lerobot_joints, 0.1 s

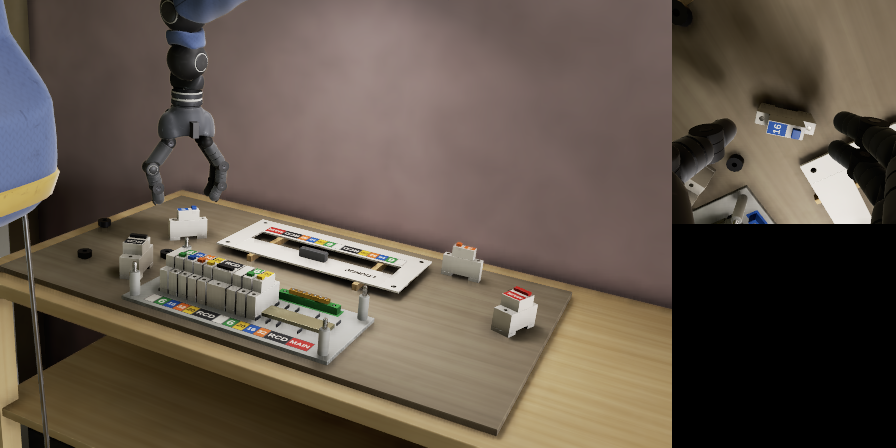R joints 97 12 -120 92 -62 6 -154, 768 29 109, 0 0 -100, 80 -60 0, 90, tips 0 -57 177, 15 56 178, -15 56 178. Torso joints 868. Base. Camera -533 -772 598, 89 32 -33, 37 -93 8
{"j1.pos": 96.8, "j2.pos": 12.2, "j3.pos": -120.0, "j4.pos": 91.5, "j5.pos": -61.5, "j6.pos": 5.6, "j7.pos": -153.9, "grip.pos": 59, "thumb_x.pos": 0.0, "thumb_y.pos": -57.0, "thumb_z.pos": 176.9, "index_x.pos": 15.2, "index_y.pos": 56.1, "index_z.pos": 178.2, "middle_x.pos": -15.2, "middle_y.pos": 55.6, "middle_z.pos": 178.5, "t1.pos": 867.7, "forward.pos": 0.0, "left.pos": 0.0, "turn_left.pos": 0.0}

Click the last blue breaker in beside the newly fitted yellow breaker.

{"j1.pos": 95.5, "j2.pos": 11.9, "j3.pos": -120.5, "j4.pos": 90.7, "j5.pos": -60.8, "j6.pos": 4.8, "j7.pos": -154.3, "grip.pos": 59, "thumb_x.pos": 0.0, "thumb_y.pos": -56.9, "thumb_z.pos": 176.8, "index_x.pos": 15.2, "index_y.pos": 55.3, "index_z.pos": 178.2, "middle_x.pos": -15.2, "middle_y.pos": 55.2, "middle_z.pos": 178.5, "t1.pos": 867.6, "forward.pos": 0.0, "left.pos": 0.0, "turn_left.pos": 0.0}
